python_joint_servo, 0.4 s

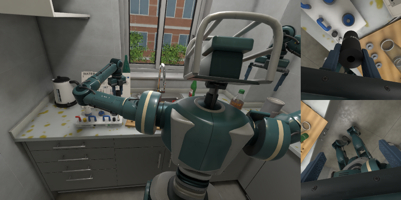R joints 161 53 -112 107 -39 113 -95, 281 -249 459, 0 0 -100, -48 -88 0, 110. L joints 94 88 -78 97 92 -105 66, 369 508 222, 0 0 -100, 83 -55 0, 41. Torso joints 391. Base. Camera -428 116 686, 85 17 -50, 24 -97 7
right.servo_j([2.816, 0.931, -1.947, 1.864, -0.683, 1.977, -1.658])
right.gripper.move(0.110)
left.servo_j([1.634, 1.535, -1.369, 1.700, 1.611, -1.832, 1.155])
left.gripper.move(0.041)
torso.move(0.391)
base.move(0.000, 0.000, 0.000)

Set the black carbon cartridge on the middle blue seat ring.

left.servo_j([1.565, 1.600, -1.374, 1.450, 1.545, -1.759, 0.833])
left.gripper.move(0.030)
